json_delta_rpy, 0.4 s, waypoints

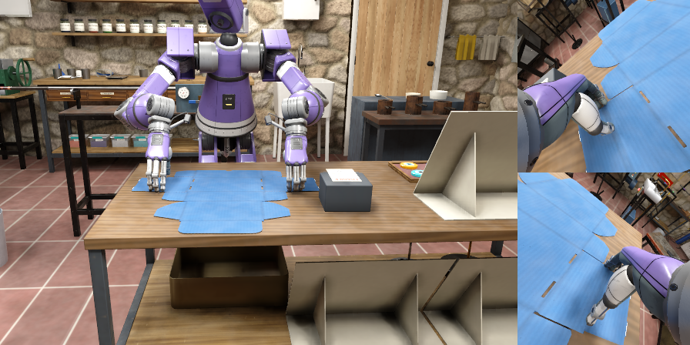R 584 -237 22, -11 2 -99, 99 -12 -11, 96, tips 15 -12 123, 21 106 124, 4 107 125, -13 107 122. L 662 135 21, -18 3 -98, -98 12 18, 40, tips 15 -19 125, 21 -75 125, 4 -74 125, -12 -75 122. Base. Camera 1836 -131 416, -95 14 -29, 14 99 1

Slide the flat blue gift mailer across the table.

{"right": {"position": {"x": -63.7, "y": 7.0, "z": -0.1}, "rotation": {"roll": 0.0, "pitch": 0.3, "yaw": 1.0}, "thumb": {"thumb_x": -0.1, "thumb_y": 0.1, "thumb_z": 0.0}, "index": {"index_x": 0.0, "index_y": -0.3, "index_z": 0.1}, "middle": {"middle_x": -0.1, "middle_y": -0.7, "middle_z": 0.2}, "ring": {"ring_x": 0.0, "ring_y": -0.1, "ring_z": 0.0}}, "left": {"position": {"x": -68.7, "y": 7.7, "z": -1.3}, "rotation": {"roll": 0.1, "pitch": 0.4, "yaw": 0.9}, "thumb": {"thumb_x": 0.5, "thumb_y": -0.3, "thumb_z": -0.6}, "index": {"index_x": -0.1, "index_y": 0.2, "index_z": 0.0}, "middle": {"middle_x": 0.0, "middle_y": -0.2, "middle_z": 0.0}, "ring": {"ring_x": 0.0, "ring_y": 0.2, "ring_z": 0.0}}, "base": {"forward": -0.1, "left": -0.1, "turn_left": 0.0}}
